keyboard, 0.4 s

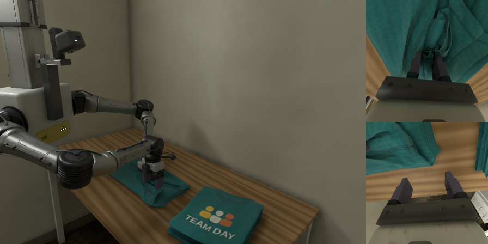R -115 567 956, 0 100 0, 70 0 -71, 74. L -161 658 1137, 0 100 0, 78 0 62, 28. Base. Camera 690, 1 29 96, 100 -3 0

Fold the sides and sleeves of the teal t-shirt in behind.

L> x8
